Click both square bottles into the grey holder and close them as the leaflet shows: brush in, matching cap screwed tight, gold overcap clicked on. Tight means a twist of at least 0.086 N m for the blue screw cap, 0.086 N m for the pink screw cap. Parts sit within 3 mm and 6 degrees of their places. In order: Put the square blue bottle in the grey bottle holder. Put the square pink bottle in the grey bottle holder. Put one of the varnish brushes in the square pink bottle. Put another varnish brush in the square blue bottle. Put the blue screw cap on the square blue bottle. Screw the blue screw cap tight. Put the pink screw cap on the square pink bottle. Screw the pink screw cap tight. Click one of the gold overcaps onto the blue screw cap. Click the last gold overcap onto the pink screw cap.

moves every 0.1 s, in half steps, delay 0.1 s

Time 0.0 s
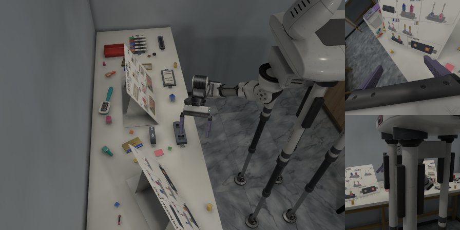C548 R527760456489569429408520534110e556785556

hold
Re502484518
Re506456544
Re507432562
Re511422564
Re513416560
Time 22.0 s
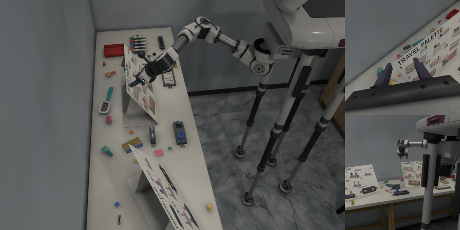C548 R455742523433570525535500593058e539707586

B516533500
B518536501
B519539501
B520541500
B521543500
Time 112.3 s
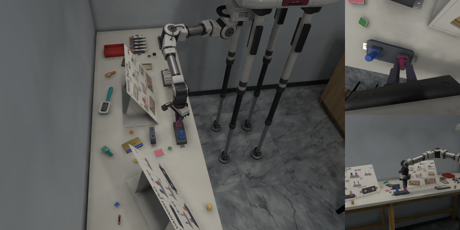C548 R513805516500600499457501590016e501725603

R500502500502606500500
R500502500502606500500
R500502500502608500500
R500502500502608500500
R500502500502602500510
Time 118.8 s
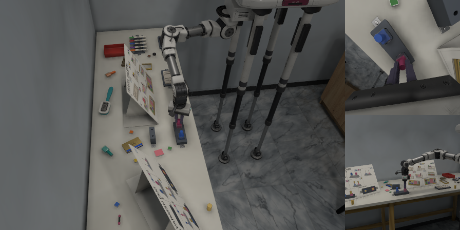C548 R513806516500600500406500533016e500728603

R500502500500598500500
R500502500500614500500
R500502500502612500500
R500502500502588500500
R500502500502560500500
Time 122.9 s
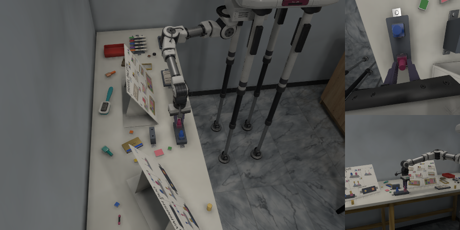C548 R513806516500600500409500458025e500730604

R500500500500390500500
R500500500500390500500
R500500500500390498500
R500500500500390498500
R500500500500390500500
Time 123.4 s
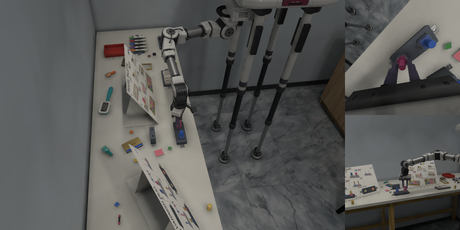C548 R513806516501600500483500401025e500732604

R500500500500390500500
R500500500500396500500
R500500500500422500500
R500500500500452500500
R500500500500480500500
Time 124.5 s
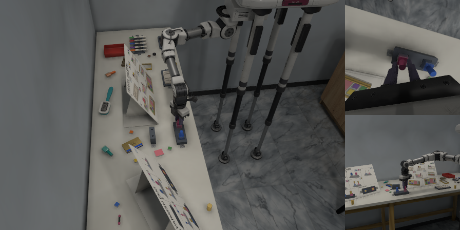C548 R513806516500600500558500419017e499733604

hold
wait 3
R500502500500542500500
R500502500500586500500
R500502500500608500500
R500502500500610500500
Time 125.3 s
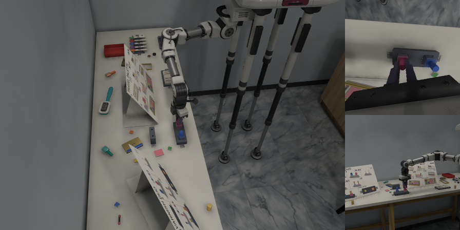C548 R513806516500600500524500403016e500733604

R500502500500610500500
R500502500500610500500
R500502498500608500500
R500502498500608500500
R500502500500610500500
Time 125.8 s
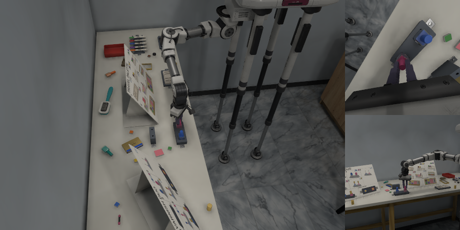C548 R513806516500600500427500432016e500731604

R500502500502610500500
R500502500502610500500
R500502498500604500500
R500502498500582500500
R500502498500554500500
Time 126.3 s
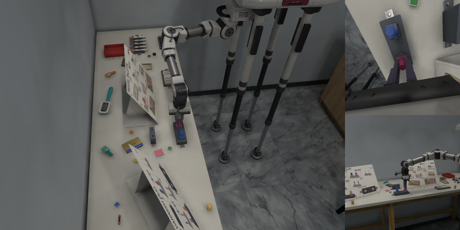C548 R513806516500600500400500509016e500729604

R500502498500540500500
R500502498500536500500
R500502498500536500500
R500502498500536500500
R500502498500536500500
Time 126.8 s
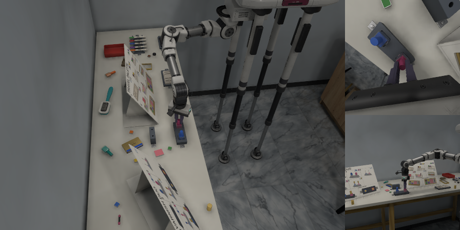C548 R513806516500600500410500543016e500728603

R500502498500536500500
R500502500500536500500
R500502500500536500500
R500502500500536500500
R500502498500536500500
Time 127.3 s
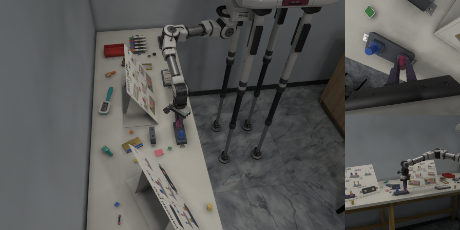C548 R513806516500600500428500570016e500727603

R500502498500536500500
R500502500500534500500
R500502500500534500500
R500502500500536500500
R500502500500536500500
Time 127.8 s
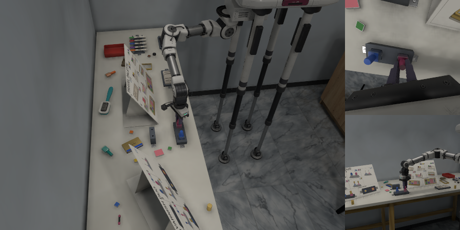C548 R513806516500600500454500589016e501726603

R500502500500540500500
R500502500502564500500
R500502500502586500500
R500502500500568500500
R500502500500534500500
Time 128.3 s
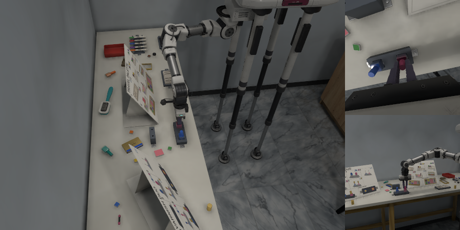C548 R513806516500600500509500600016e501724603

R500502500500514500500
R500502500500510500500
R500502500500510500500
R500502500500510500500
R500502500500516500500
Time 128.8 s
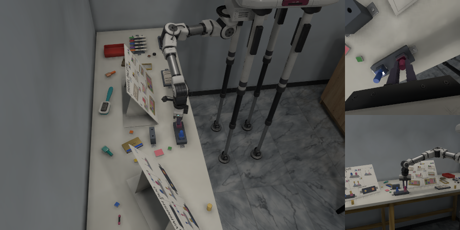C548 R513806516500600500520500598016e501724603

R500502500500524500500
R500502500500530500500
R500502500500532500500
R500502500502530500500
R500502500502528500500
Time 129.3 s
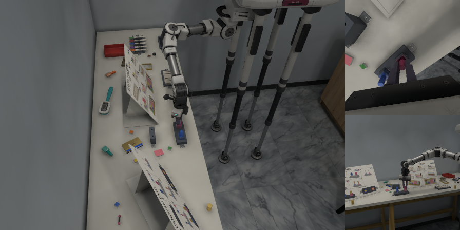C548 R513806516500600500542500591016e502723602

R500502500500522500500
R500502500500516500500
R500500500500498500500
hold
hold
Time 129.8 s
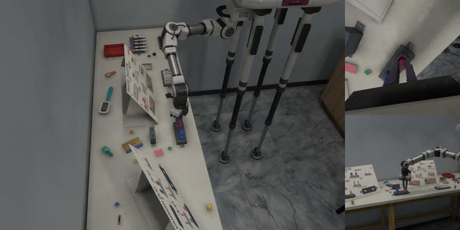C548 R513806516500600500551500586016e502723602

hold
hold
R500500500500500500510
hold
hold
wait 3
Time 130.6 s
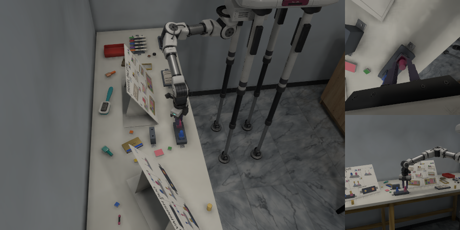C548 R513806516500600500551500586026e502723602

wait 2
R500482500
R500462498500498500519
R498454494502492504500
R496462486504484508500
R494476468508466516500
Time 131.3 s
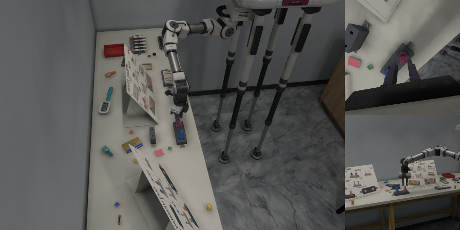C548 R512799515497600501546501589033e503719601

R493484452510450526500
R491494436509432536500
R487498424505424542500
R487500418499420544500
R489502418493420542500
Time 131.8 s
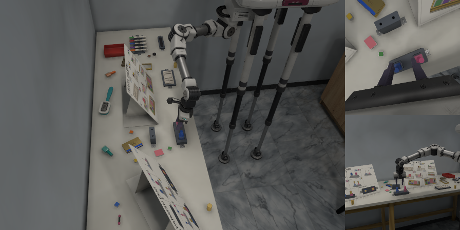C548 R510797498467594496490500600045e513717586

R491504424489428538500
R495506434488438532500
R499506450488454522500
R498504466490470514500
R498502482494484508500
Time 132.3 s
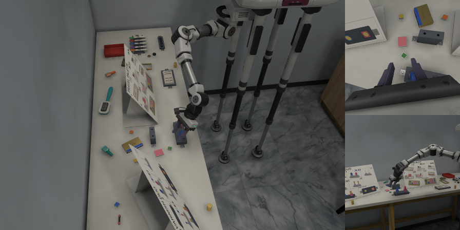C548 R509798483453583469445500584045e516717583

hold
hold
hold
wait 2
B499503500
B496508500
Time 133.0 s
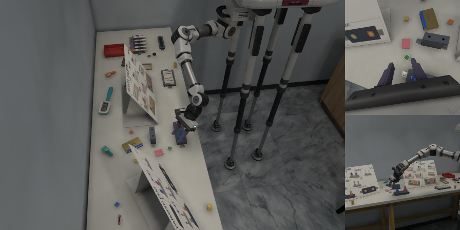C548 R509797482453582467443500582045e516717583

B493515500
B490521500
B487527501
B485531501
B483535501
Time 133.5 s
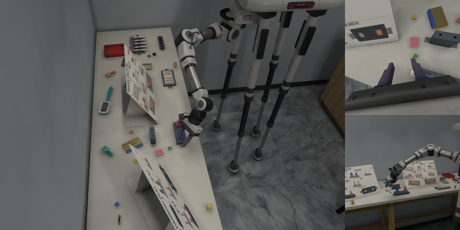C548 R515798472453582467443500582045e522717572

B481539500
B480542500
B479543501
B479544501
B479544501
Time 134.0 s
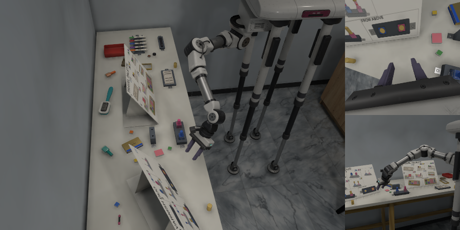C548 R528798451453582467443500582045e534717552

B479544500
B480542501
B481539501
B483535501
B485531500
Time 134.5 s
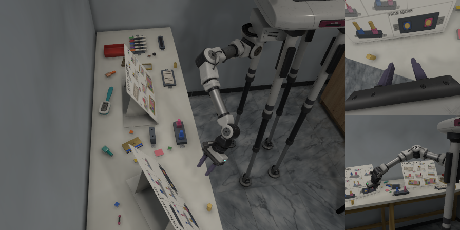C548 R540798431453582467442500582045e546717532

B488526500
B490521500
B493515500
B496509500
hold
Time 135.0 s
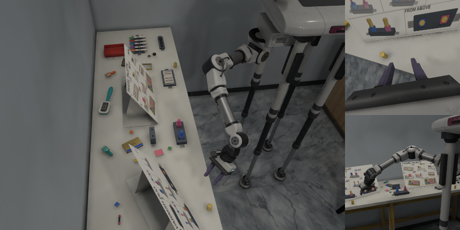C548 R546798421453582467442500582045e552717522

hold
hold
hold
hold
R500504488496488506500
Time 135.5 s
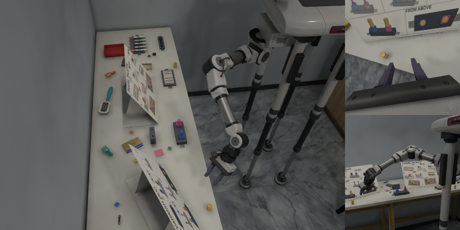C548 R545798422453582467442500582045e552717522

R501508474492474512500
R503514458484458516500
R505518446478446520500
R507522444474440519500
R511526448474444515500
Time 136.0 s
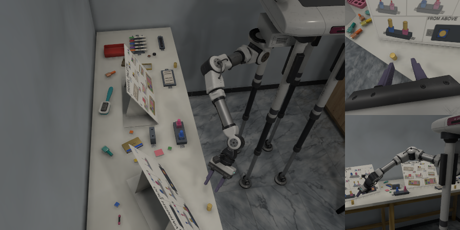C548 R546802410461567436414500551045e549721525

R511522462480456510500
R509518476484470506500e486530512
R504508488490484504500e492516508
Re496508504
R500498498500498500500
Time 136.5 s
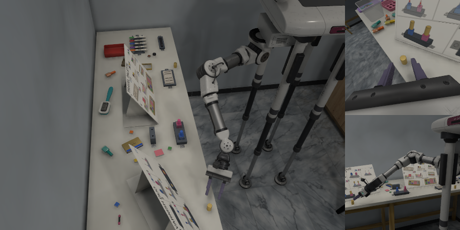C548 R548805405472559424406500535045e546728527

hold
R500500500
hold
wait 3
R494514488
R489528476500500500488
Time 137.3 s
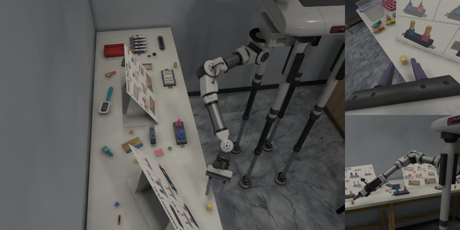C548 R547805404472559424406500534045e546728527

R487540468
R487540468
R489536470
R491526476
R494514486
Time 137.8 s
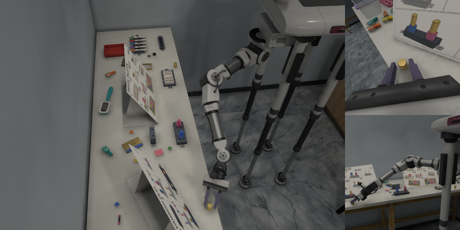C548 R544815397472559424406500534033e551737520

hold
hold
R500498500498500500467
hold
hold
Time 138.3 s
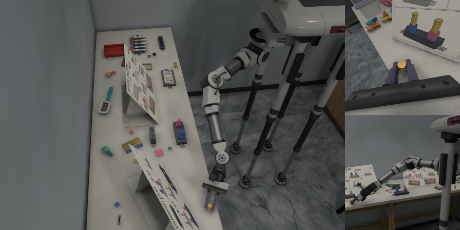C548 R544815396472558424406500534021e551739520

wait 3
R500482502
R498460506500502500500e498460502
R489444528500508500500
R481442554502518500500
R470442583502528498500e463444555
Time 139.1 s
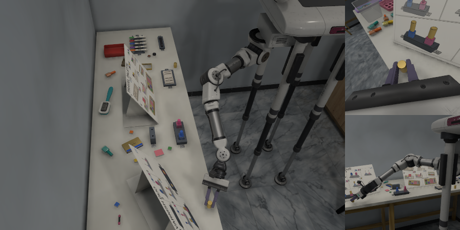C548 R542805401468558426408500540021e548730524

R464446605500536500500e463442563
R457454621500540500500e465444569
R457462627500542500500e471450567
R455472629500544500500e475458565
R457482631502544500500e479466562
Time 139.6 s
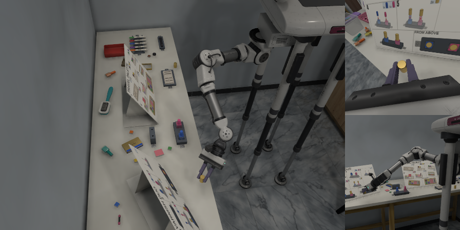C548 R533795428448558438424501565021e539716541

R455496635502542500500e481476560
R457504635502542500500e481482560
R457504635500542500500e483484560
R459500633500542500500e487482558
R461498625500538500500e487490560
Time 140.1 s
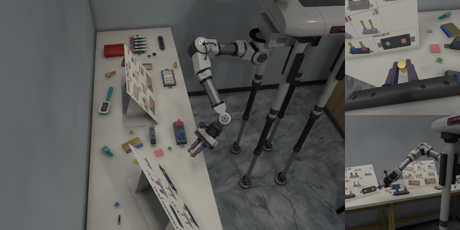C548 R523794462429559461452501588021e535711557

R466498609502534500500e481516564
R474500583502526500500e483522554
R483502558500520500500
R491500530
hold
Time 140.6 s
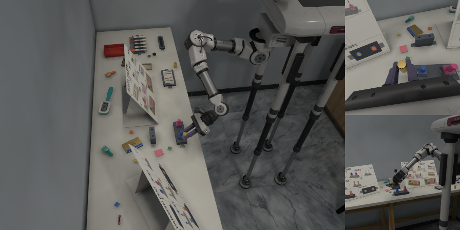C548 R516794484422559478474500596021e532713569

hold
hold
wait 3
R496502518
R491504536
R487504550
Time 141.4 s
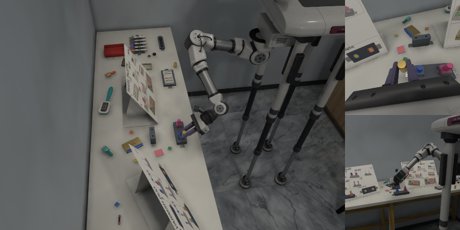C548 R515794488422559479474500597021e531713572

R487506550
R491510536
R496514520e500500508
R498518508
R500516502
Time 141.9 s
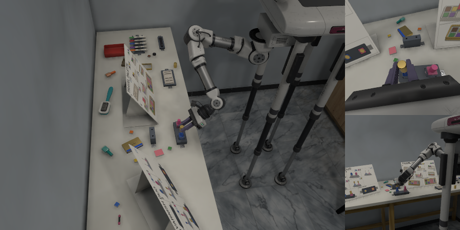C548 R513796496422559479474500597021e531712578

R500512500
hold
hold
hold
R500502500
R500506500
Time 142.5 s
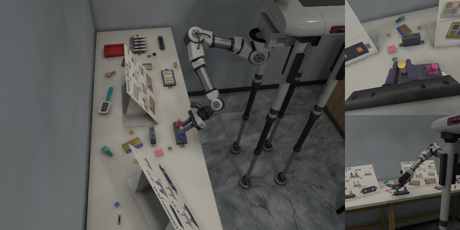C548 R513798496422559479474500597021e531714578

R500510500
R500512500
R500510500
R500510500
R500510500
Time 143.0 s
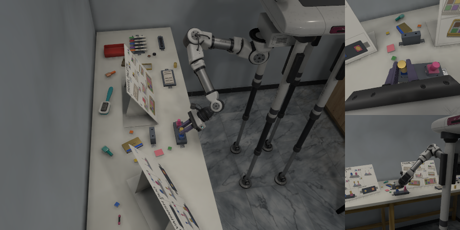C548 R513801496422559479474500597021e530716577

R500512500
R500512500
R500512500
R500510500
R500510500
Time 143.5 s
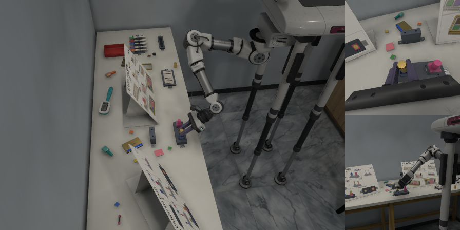C548 R513804496422559479474500597021e530718576

R502514500
R500518500
R500520500
R500502500500500498500
hold
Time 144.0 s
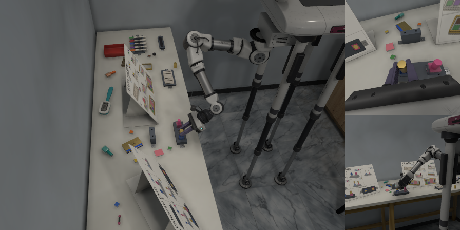C548 R513804496421558479474500597021e529719576

hold
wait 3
R502500500
R502496500
hold
hold
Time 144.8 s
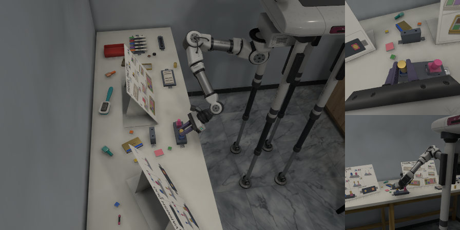C548 R513804496422558479474500597021e529719577

hold
R500500500
hold
hold
hold
R500500500500500500512
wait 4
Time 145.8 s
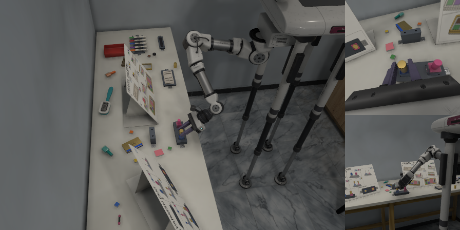C548 R513804496422558479474500597033e529719577

hold
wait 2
R512482504
R524464509500500500512
R528454513500502500500
R524458520502506500500
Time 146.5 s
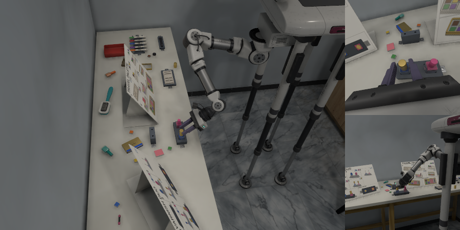C548 R517798497422558479474500597033e530715578

R513470546502518498500e506476518
R500480576500530498500e505484528
R488492606500544498500e503492540
R481500626500552498500e503500550
R479508636500556498500e503506558
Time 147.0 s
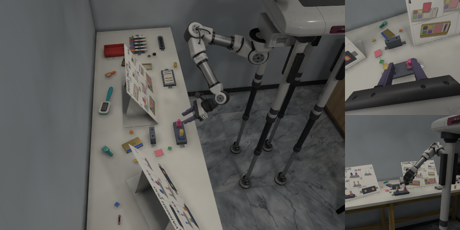C548 R517794518420560502503500600045e531712587

R479510640502558500500
R479512640502556500500
R481514638500554498500
R483514638500552498500e518504580
R487512638500550498500e524500579
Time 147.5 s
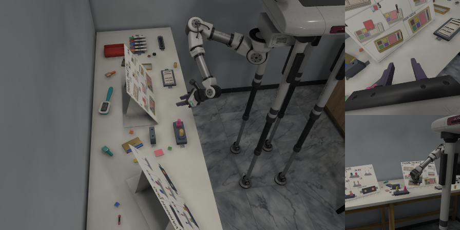C548 R512797553431561538548500588045e534714606

R491510636500546500500e530494583
R493508636500542500500
R497502634500536500500
R499494632500532500500
R501490632500530500500
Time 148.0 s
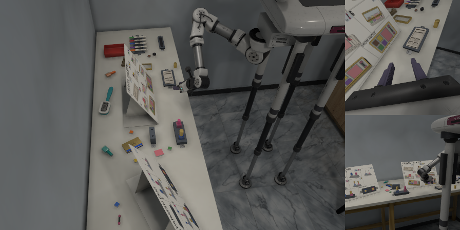C548 R510798591450562561577500563045e545711628

R501490632502528500500e572496594
R503496632500526498500e578504590
R503504630500522498500
R505512628500518500500e582510576
R507520624500514500500e584522574
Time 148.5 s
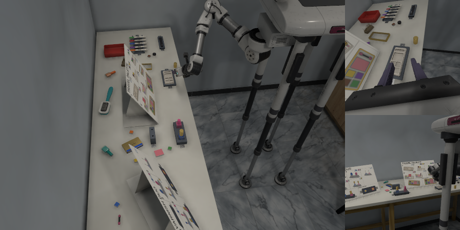C548 R511798621462562569588500548045e564711649

R508526614498510500500
R506524598498508500500
R506520572
R505516550500504500500
R503510526
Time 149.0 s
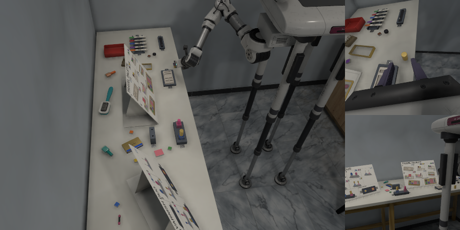C548 R513803644467563571591500542045e579713659

R500504508500500500500
R500498500
hold
hold
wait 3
R494516512
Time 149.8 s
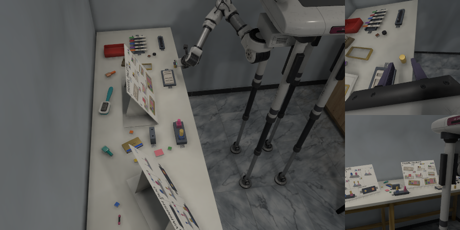C548 R513804645467563571591500542045e580713659

R485532526500500500488
R481544536
R481544538
R485538532
R487528524e496514502
